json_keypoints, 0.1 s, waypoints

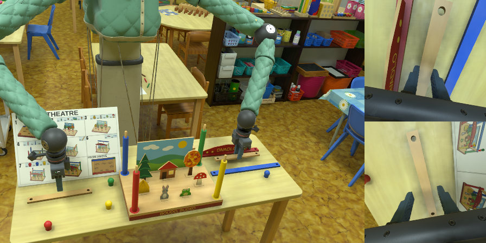R 755 -410 71, 0 0 -100, -100 1 0, 50. L 712 422 39, 0 1 -100, 100 -3 0, 25. Camera 1790 -391 1006, -77 35 -53, 35 93 11
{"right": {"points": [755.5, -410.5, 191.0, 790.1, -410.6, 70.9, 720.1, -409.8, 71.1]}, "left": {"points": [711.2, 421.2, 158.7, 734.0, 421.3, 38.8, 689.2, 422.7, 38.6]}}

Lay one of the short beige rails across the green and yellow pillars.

{"right": {"points": [755.1, -411.4, 190.8, 789.7, -411.4, 70.7, 719.8, -410.7, 71.0]}, "left": {"points": [729.0, 390.2, 253.2, 738.7, 392.3, 133.2, 718.7, 388.6, 133.2]}}
